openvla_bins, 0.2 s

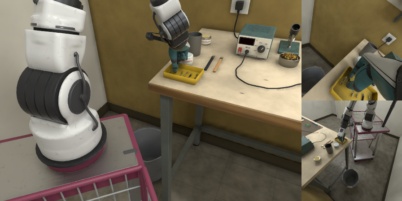R 98 -128 897, 4 79 61, 31 -59 75, 5, tips 15 33 125, 16 61 126, 6 44 68, -10 41 60. Camera 1320, -4 -80 -60

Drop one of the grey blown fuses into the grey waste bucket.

128 125 126 128 128 128 0 128 128 128 128 128 128 128 128 128 128 128 128
